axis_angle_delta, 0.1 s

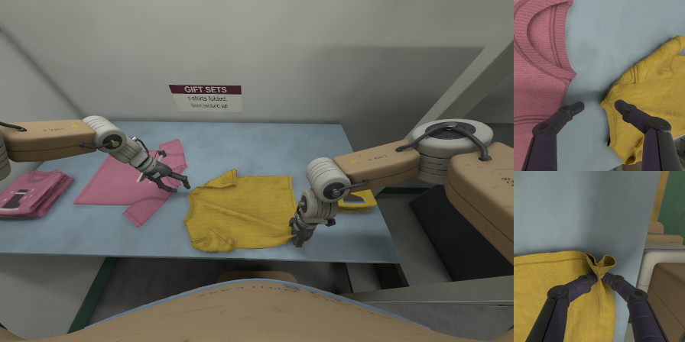R 277 -126 25, 0 6 -100, -100 2 0, 1, tips 0 -9 146, 0 9 147. L 451 301 48, 1 -36 -93, 4 -93 36, 45, tips 0 31 146, 0 -30 147. Base. Head 0 52. Camera 94 2 619, 61 0 -79, 0 -100 0

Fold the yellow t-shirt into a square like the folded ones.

right position: 0.0 0.0 0.0; gripper: 0.0; thumb: 0.0 1.3 -0.6; index: 0.0 -1.9 -0.9
left position: -0.4 0.2 2.1; rotation: 0.75 0.01 0.66 4.6; gripper: 4.5; index: 0.0 0.0 0.0
base: 0.0 0.0 0.0
